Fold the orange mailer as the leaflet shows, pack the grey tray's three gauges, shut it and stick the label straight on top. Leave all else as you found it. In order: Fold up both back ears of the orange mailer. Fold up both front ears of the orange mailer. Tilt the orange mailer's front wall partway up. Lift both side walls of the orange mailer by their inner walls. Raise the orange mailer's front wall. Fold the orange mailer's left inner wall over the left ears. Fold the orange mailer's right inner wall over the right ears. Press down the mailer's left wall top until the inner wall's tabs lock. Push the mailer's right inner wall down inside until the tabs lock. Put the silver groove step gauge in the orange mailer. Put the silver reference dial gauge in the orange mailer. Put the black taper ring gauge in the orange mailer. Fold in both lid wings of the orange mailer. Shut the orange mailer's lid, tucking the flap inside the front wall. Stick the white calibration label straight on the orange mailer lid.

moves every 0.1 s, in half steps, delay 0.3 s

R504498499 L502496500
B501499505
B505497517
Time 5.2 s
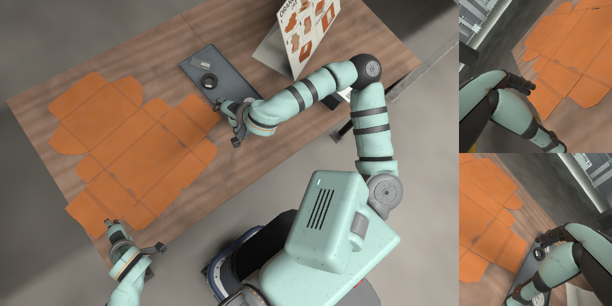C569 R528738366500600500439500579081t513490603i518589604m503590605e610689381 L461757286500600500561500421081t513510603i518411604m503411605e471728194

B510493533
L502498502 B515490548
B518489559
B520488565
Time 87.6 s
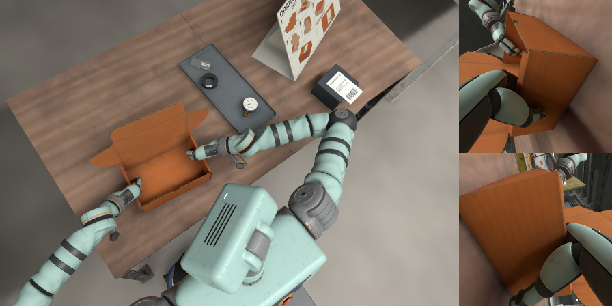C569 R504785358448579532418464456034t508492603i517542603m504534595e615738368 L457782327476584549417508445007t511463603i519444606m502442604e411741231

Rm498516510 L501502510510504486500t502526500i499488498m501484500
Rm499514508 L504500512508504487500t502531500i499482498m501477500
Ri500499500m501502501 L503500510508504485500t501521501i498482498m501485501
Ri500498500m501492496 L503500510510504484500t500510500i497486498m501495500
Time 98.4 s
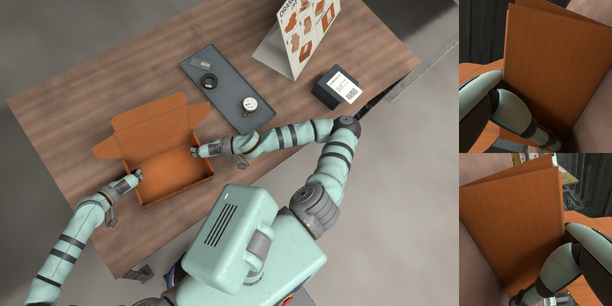C569 R506784361446576536417460460035t508492603i517542603m504535600e619742365 L461785339511575566420546461029t511505605i518460602m504466596e415752234

R505502503505500489500m502498497 L493494495502502514500i499502500m503508495
R506502501505500491500m502494499 L493498495502500512500i499504500m503511495
R506500501503500495500i500499499m501492500 L497506494501500508500i499506499m501508496
R504500499502500498500i500498498m500490500 L499514496501500504500i500507497m501508496
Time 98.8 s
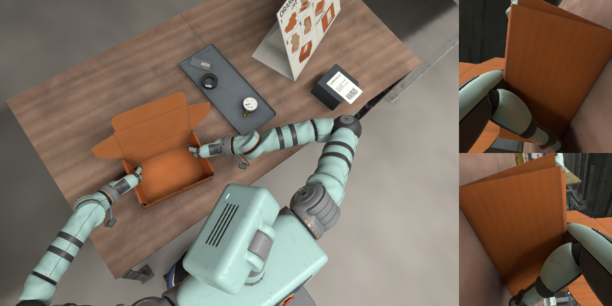C569 R507785361448577538416464459040t508492603i517542604m502546599e618741365 L460786338505578562417538459038t511505605i518459602m501449605e412744237

Ri500499499m500490499 L499518496500502502500i500506496m501510494
Rm501490498 L499520496501502504500i501500498m500511492
R500502502i500501501m502487493 L497522496501502504500i501496500m500511491
Rm503486489 L497522496503502504500i501495500m500510491
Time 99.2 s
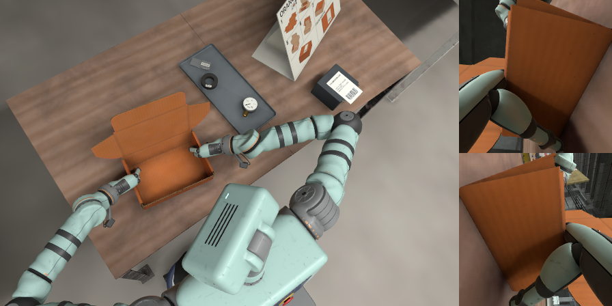C569 R508785361452578540415469459038t508492603i517541603m503543601e618738366 L459786338500579561415532458032t511505605i517462603m504459601e411739238

Rm503487490 L499522496503502506500m500511490
Rm500489491 L499524496i500499501m501511490
Rm500490491 L498522498505500503500i499502501
Rm500491492 Lm502511491
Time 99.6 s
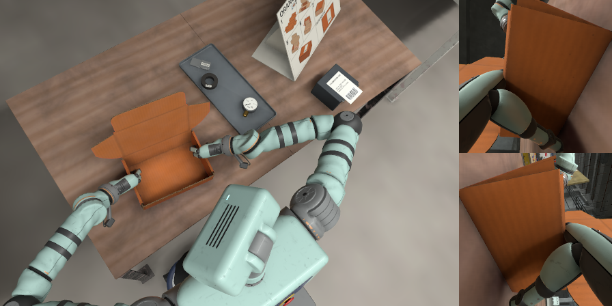C569 R508785361452578539415469458037t508492603i517542603m503541603e617738367 L459786338498581559414529458032t511505605i518460601m504461599e411738239

Rm499491492 Lm502511492
Rm500491492 Lm502511493
Rm500490491 Lm501511494
hold
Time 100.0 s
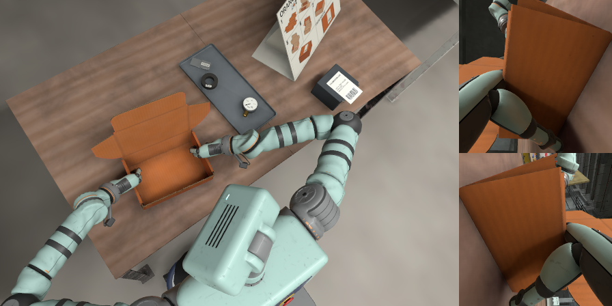C569 R507785361452578539415469458037t508492603i517542603m505540601e617738367 L459786338498582557414527457032t511505605i517459602m504461598e411737240

Rm502489490 Lm500510494
R500498500501500492500m502487489
R500494500501498480500m502486488 Lm499509493
R498492500502498473500 Lm499508493
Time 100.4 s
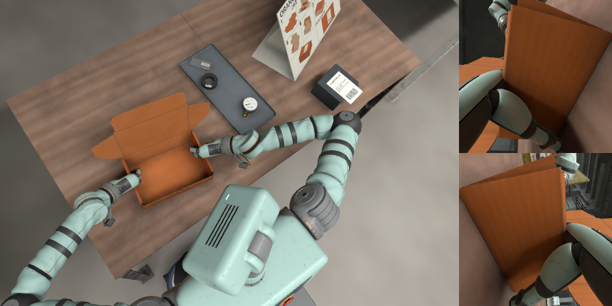C569 R507785361452578539415469458037t508492603i517542603m503541600e617738367 L459786338498582557414527457031t511505605i517460602m504462599e411737240

R498490500502498473500m500486488 Lm500507493
R500488498500500474500 Lm500506493
R500490498500500472500m499487490 Lm500506493
R500490500502498471500m499488491 L498522498m501506494
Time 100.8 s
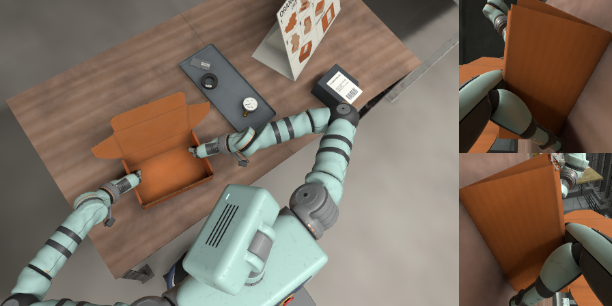C569 R507785361462583540412480457037t508492603i517542603m504539599e612731371 L459786338498582557414527457031t511505605i517460602m505462599e411737240

R500490500502498471500m500489493 Lm501507495
R502492500501500480500m500489494 Lm501508496
Rm501490494 Lm501509497
Rm501491495 Lm500510497
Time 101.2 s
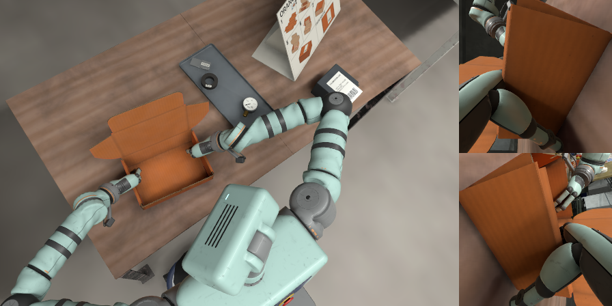C569 R507783361478589540410498456036t508492603i517542603m505538598e603723374 L459787338498582557414527457032t511505605i517460602m503460598e411737240

Rm501492494
Rt505507502i500508502m500500499
R496482499498504498500t505512502i500509502m500508505 Lm499508494
R489462493496506499500t504516502 Lm500507493
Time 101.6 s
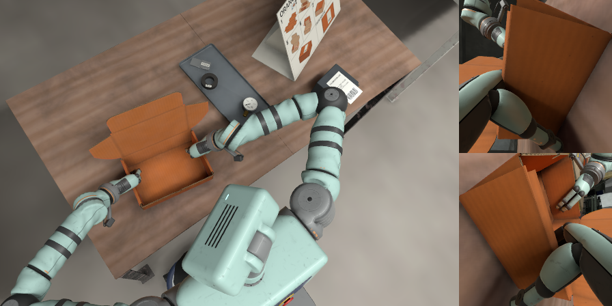C569 R507783361486590540411506455036t508492603i517542603m504538600e600720375 L459787337497582557414527457031t511505605i517460602m504461600e411737240

R489446493495506497500t502513501m500506504 Lm500504495
R498438498495504493500t501511500 Lm500501496
R515428508487500496500t500512499 Lm500498498
R535422519480496501500t500514499 Lm500495500
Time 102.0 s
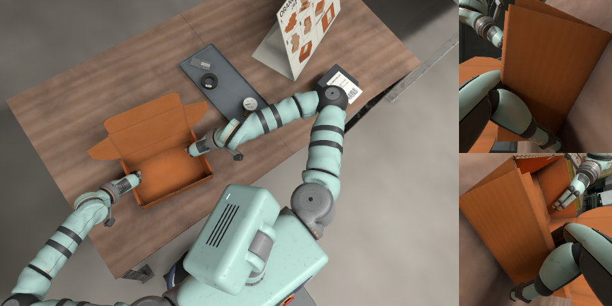C569 R506779360487591539410506457033t512502605i517550605m503545604e599717376 L459787338497582557414527457030t511505605i517460602m504464599e411738240

R553438535473494506500t500516500 L502512500505500505500t500501499m500495502
R566460551469492510500t501507499i500489497m501488495 L498510498503498510500i500504497m500501501
R576480564468490515500t502515496i499476494m501479492 L493512495502498512500i499514494m500511499
R500498498502500500500t502515494i498468493m501476493 L502498500500500500500i499521493m500513498
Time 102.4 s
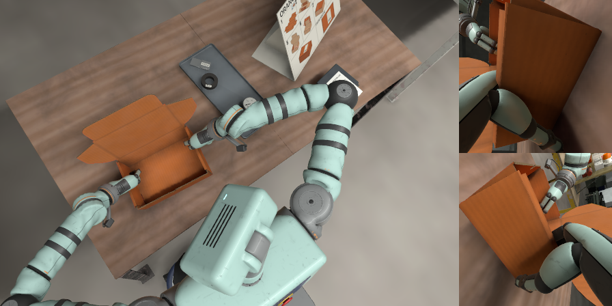C569 R509764361490595531410505457029t513516604i518558606m503557609e604707373 L458788337497582558414527458035t511505605i517457603m504457599e411738240

Rt501509497i497467496m500474493 L499502496
R474498475514506496500t499496502i498478497m501481494
Rt498489504i499486498m501488495
Ri500491498m501492496
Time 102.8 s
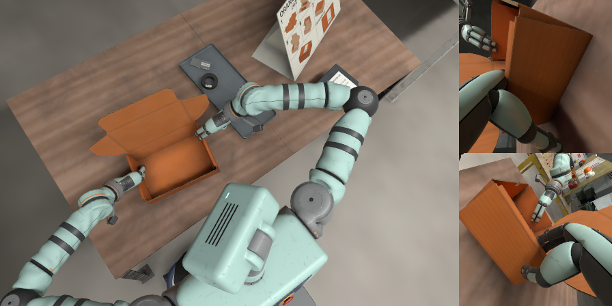C569 R517761367485598514412493452026t514532602i519572607m503570611e614706369 L460786339492583555413522455052t511506604i518442607m503441608e411736243

R508500503t499494502i500490498m500490495 Lt500500501m500509497
R517514508497500508500i499486497m500487494 L504502501502500500500i498515494m500509498
R522528511494500515500i499484497m500485494 L509502505504502499500i498516494m500509498
R524534511492500517500i499483496m501484493 L509502507t500499500i498515493m500509497
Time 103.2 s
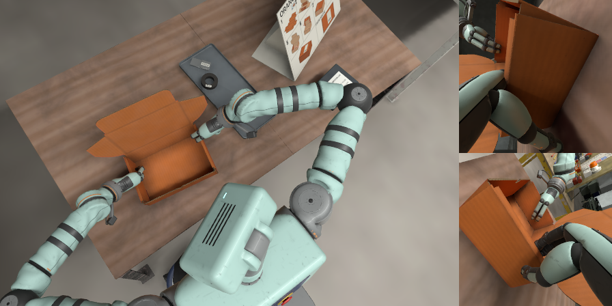C569 R513762364488597520411498454024t513527604i518564607m503564609e611705370 L460786339495582557413525457044t511506604i519450606m503449606e411737242

R522534511492500515500i499483496m501484493 L509504507504502499500i497515493m501509497
R519532509492500515500i499483495m501484493 L509504505506502499500i496514493m501509497
R518530510494502513500i499483495m500484493 L506504503
R517524508495502511500i499483495m500484494 L505506503504502499500
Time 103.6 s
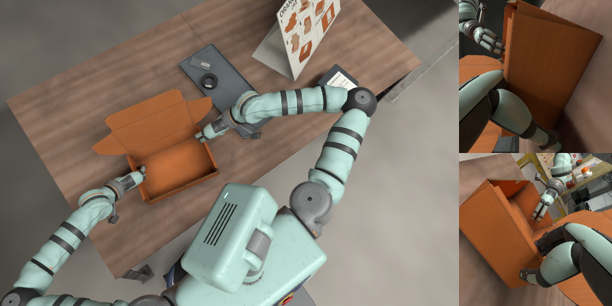C569 R516767365479596516412488454024t512524605i518561606m503561607e615709368 L462786340496581558413526458040t510506604i521455605m503452606e411738243

R513518506497500508500i499483495m500484494 L502506502
R511510507i499483495 L500506498
Rm501484494
Ri498483494m501484493
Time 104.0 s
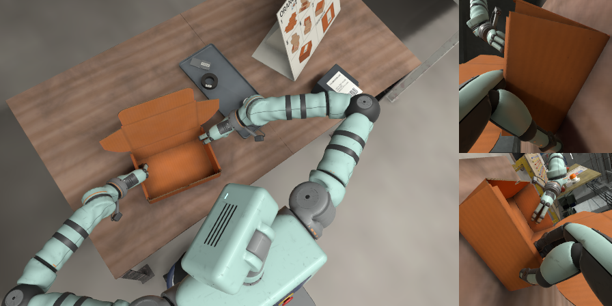C569 R518773366470595511414477455020t512524605i518557606m503557605e619713367 L464786342497580559413527459035t510505604i521460603m503457605e412740245

hold
Rt500496500i498486495m501488493 L497508496
R509498505504502501500t500490500i499493496m501494494 L497512496504504501500
R511500505506502501500t500485500i500500497m501500495 L498516498503506504500
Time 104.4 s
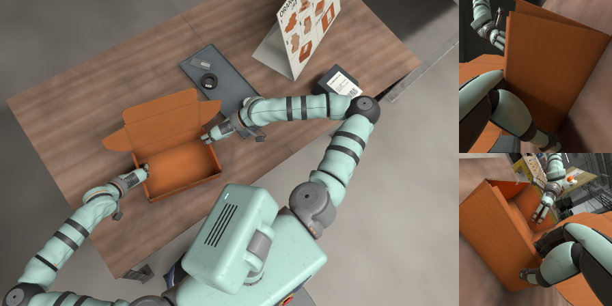C569 R519775367468594510414475455019t512524605i518556606m503556606e620715367 L464786342497581559413527459034t510505604i521460603m504457605e412740245

R512500502506502501500t500483500i500508499m500509497 L496522501503508506500
R510500501506502501500t500483499i500512500m500509498 L496524501503508504500
R508502499506502501500i500512500m500512499 Li495509495m500505498
R504502499505502503500t500494500i500510500m500511500 Li495510494m500506498
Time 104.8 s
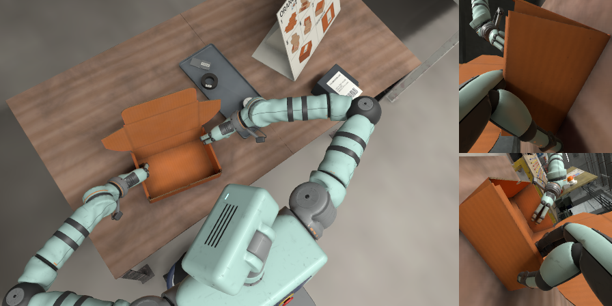C569 R519775367467594512414476454031t512517605i517560605m504560604e620714366 L464786343497581559412526460034t510505604i521460603m504457605e412739246

R500502498504502501500i500508500m500510502 Li494510493m500507497
R500500498506502501500i500505500 Lm501507497
R500498498506502501500i501503500m500502502 Lm501507497
R502500498506500501500 Li496507495m501507497
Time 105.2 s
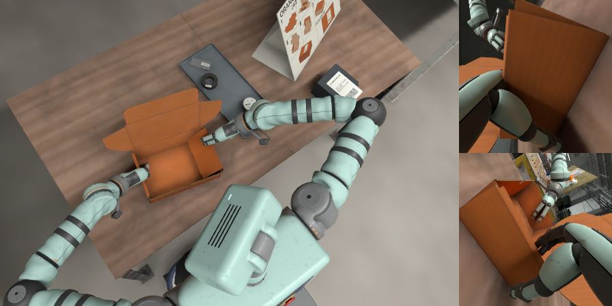C569 R522775367466592516414476455061t512501604i517575605m504573603e622713365 L465786343498582558411524462031t510505604i520463601m503460604e412738247

R502500498506500501500i501499501
R499500496504502501500
R495498495502500502500i501496501 Lm500506496
R491498495m500499500 L494520499506500503500m500507496
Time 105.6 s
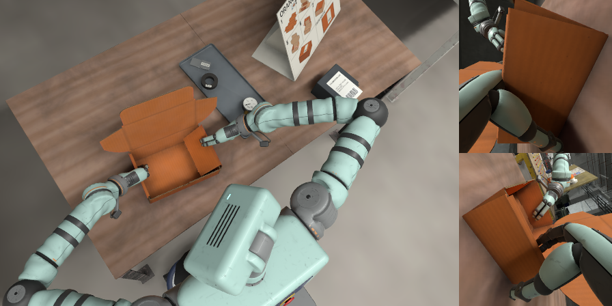C569 R522776367465591521414477455068t512500605i517582604m504579605e623713364 L464787343498582557411524462028t510505604i518466599m505465603e412738247

R489498495498498500500i501496501 Lm500508496
R489496495i501496501 Lm500509496
R489496493498500502500
R491492493496500503500i500497500
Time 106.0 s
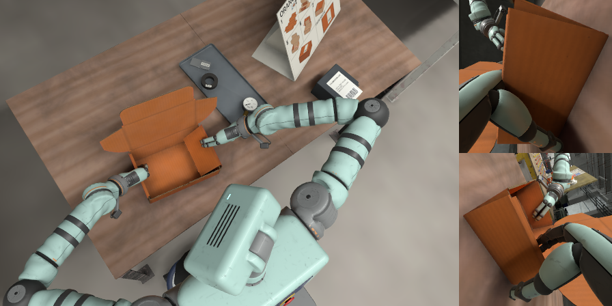C569 R522776366463590523414476454067t512500605i518581605m504579605e623712364 L465787343498582557411524462027t510505604i518466599m504466603e412738247

R493482493496500499500
R495470495497502492500
R502460498497502490500i500501500
R510452503496502488500i500502500 L494518497
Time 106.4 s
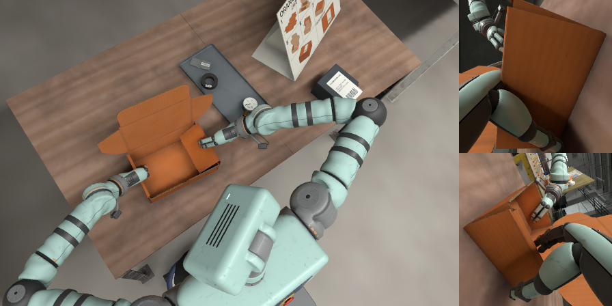C569 R520775366462590520415474455065t512500605i518578606m504579605e623713365 L464787343498582557411524462024t510505604i517469597m504470602e412738247

R523442509494502485500
R528440510494502485500
R517462506497502492500
hold
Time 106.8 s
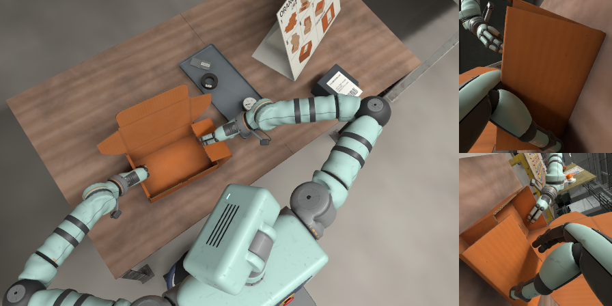C569 R522767365468593518413478457065t512500605i518578606m504579605e624708363 L464787343497582557411524462022t510505604i516470597m504471601e412738247

hold
R496498499
hold
R496498499
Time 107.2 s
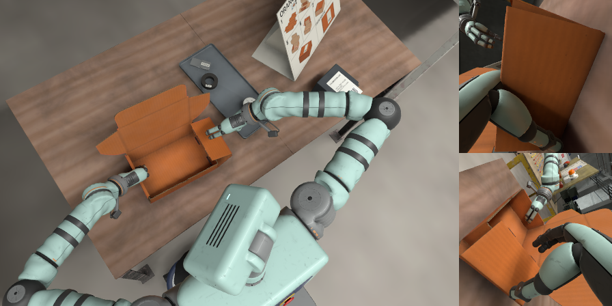C569 R526759367474595516411483458066t512500605i518578606m504579605e626704360 L464787343497582557411524462022t510505604i516470597m504471601e412738247

R494498499
R494498499
hold
R496498499
hold
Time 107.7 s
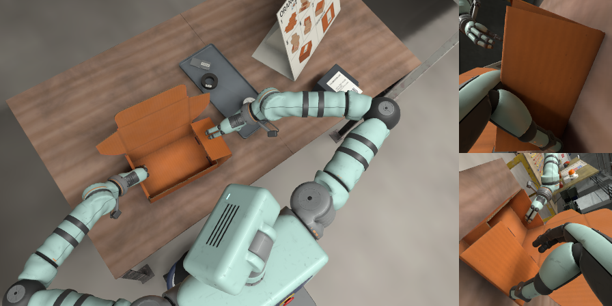C569 R526759367474595516411483458066t512500605i518578606m504579605e626704361 L464787343497582557411524462022t510505604i516470597m504471601e412738247

hold
L496522499
L496526499
L496528499
L496528499
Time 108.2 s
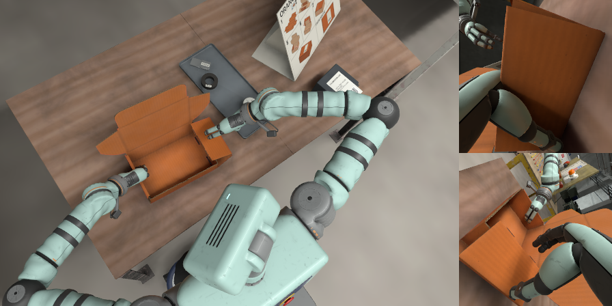C569 R525759367474595516411483458066t512500605i518578606m504579605e626704361 L464787343497582557411524462022t510505604i516470597m504471601e412738247

hold
hold
hold
R501510506487498508500 L496522499
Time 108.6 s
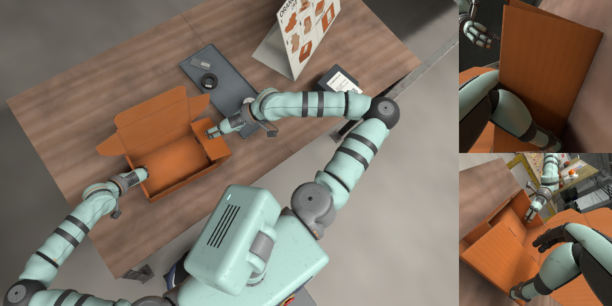C569 R526759367474595516411483458066t512500605i518578606m504579605e626704361 L464788343497582557411524461022t510505604i516470596m504472601e412739248

R504522514474494518500 L496518499
R504526518471494522500 L498516500
R504526516473494524500e509550505
R504522512475496522500e512580500
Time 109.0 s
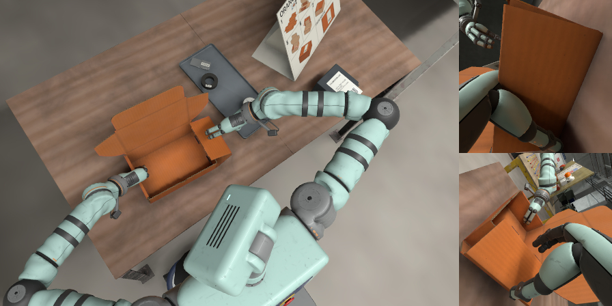C569 R526761368470595509412476459066t512500605i518578606m504579605e626705361 L464788343497583556411523461021t510505604i515471596m504472601e412739248

R504520512476496519500e514604496 Lt500499500
R506522511476496517500e510616488
R506524513474496520500e501626482 Lt500497500
R497528508477498523500e492632473 Lt500493501
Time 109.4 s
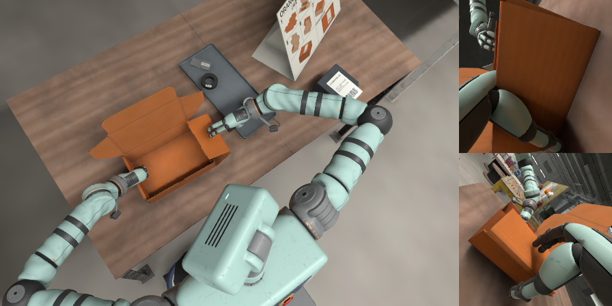C569 R526767370455589489420454462066t512500605i518578606m504579605e628717361 L464788343497582557411524462021t510506604i515471596m504473600e412739247

R479528493484504527500e485628466 Lt500489502
R458520478498510527500e481610462
R447506469515512520500e479580469
R444498472526514511500e484544484 Lt498512498
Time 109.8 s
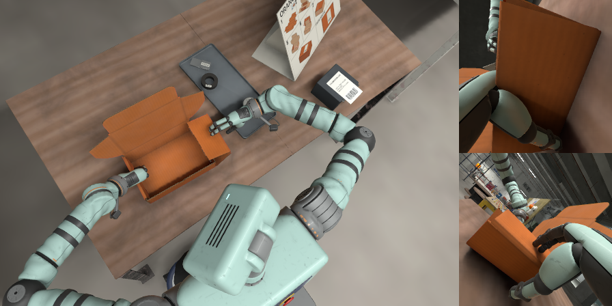C569 R526772372441576473430435470066t512500605i518579606m504579605e629743357 L464788343497582557411523462017t511501605i515471595m504473600e412739247

R449502479533514501500 Lt498517496
R456512488534514497500 Lt498518495
R459516494536514497500t501499500i500499500 Lt498516494
R461518497536516497500t501506500i500497500m500498500 Lt497510495
